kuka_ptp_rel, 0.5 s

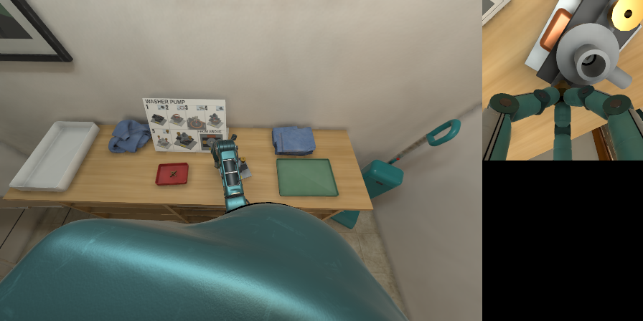R joints -36 16 86 9 -63 166, 444 281 114, 1 0 -100, -66 -75 -1, 6, tips 0 -13 152, 9 5 151, -9 5 151. Torso joints 826. Base. Camera 88 26 885, 46 21 -86, 41 -91 0

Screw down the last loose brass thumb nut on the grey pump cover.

PTP_REL {A1 1.36, A2 0.44, A3 3.70, A4 5.93, A5 -6.09, A6 -9.15}
GRIP(52.0)
SET_thumb({thumb_x 0.0, thumb_y -15.2, thumb_z 0.6})
SET_index({index_x 19.0, index_y 10.8, index_z 0.1})
SET_middle({middle_x -21.7, middle_y 12.3, middle_z 0.1})
